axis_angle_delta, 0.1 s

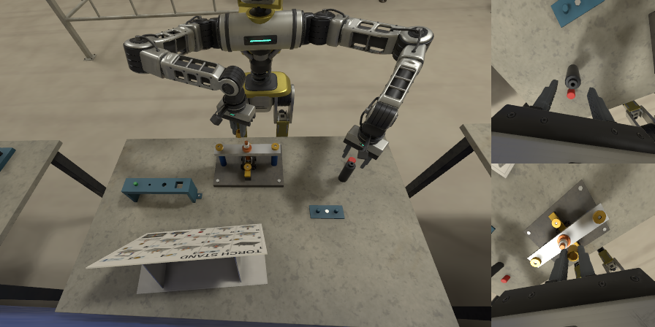R 408 -75 214, -1 -1 -100, -39 -92 1, 20. L 473 324 138, 0 0 -100, -65 -76 0, 57. Base. Camera 915 9 800, -54 -8 -84, -4 100 -7

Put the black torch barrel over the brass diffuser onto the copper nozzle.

right position: 0.7 2.2 -0.9; rotation: 0.14 -0.14 0.98 2.5; gripper: 0.0
left position: 0.0 0.0 0.0
base: 0.0 0.0 0.0
